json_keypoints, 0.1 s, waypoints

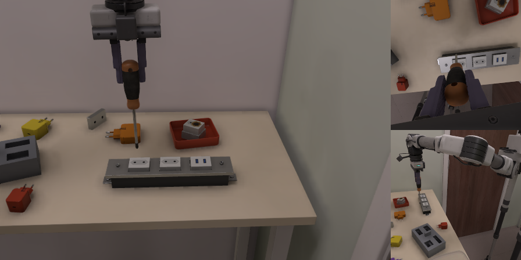R 758 9 210, -2 -1 -100, 45 -89 0, 28. Base. Camera 208 -280 474, 81 24 -53, 30 -95 2
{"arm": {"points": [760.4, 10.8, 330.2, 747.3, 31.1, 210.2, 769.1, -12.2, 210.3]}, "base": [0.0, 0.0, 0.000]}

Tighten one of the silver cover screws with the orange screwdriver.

{"arm": {"points": [731.5, 14.8, 340.2, 713.8, 21.1, 220.1, 750.0, 7.6, 220.3]}, "base": [0.4, 0.0, 0.000]}
